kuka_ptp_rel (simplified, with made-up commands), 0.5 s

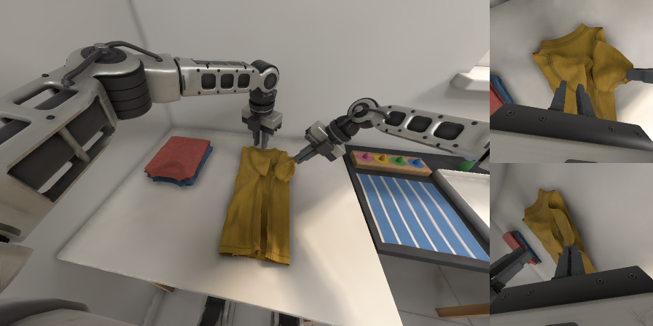R joints 86 36 -97 76 -61 59 -138, 533 -95 73, 2 57 -82, -21 -80 -56, 3. L joints 97 9 -105 62 102 -78 20, 554 35 104, 6 -4 -100, -51 -86 0, 20. Torso joints 302. Base. Camera 121 14 438, 70 12 -70, 17 -99 0

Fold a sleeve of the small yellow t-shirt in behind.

R: PTP_REL {A1 2.99, A2 -3.73, A3 -2.29, A4 -0.84, A5 -3.11, A6 1.73, A7 4.98}
R: GRIP(6.2)
L: PTP_REL {A1 4.13, A2 12.19, A3 -0.86, A4 19.61, A5 0.17, A6 -1.58, A7 7.44}
